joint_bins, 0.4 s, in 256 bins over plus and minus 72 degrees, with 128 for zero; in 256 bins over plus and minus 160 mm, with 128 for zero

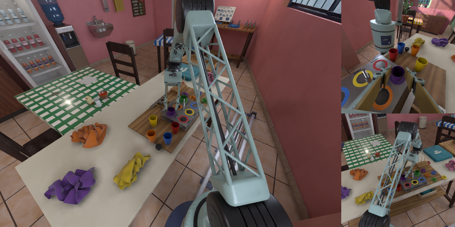R joints 13 56 82 11 94 10, 680 -80 102, -71 35 -61, 45 89 -1, 50. Torso joints 67. Base. Head -22 44. Camera 55 179 700, 66 -27 -70, -38 -93 0

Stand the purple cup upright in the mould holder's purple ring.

128 128 128 128 128 128 91 128 128 128 128 128 128
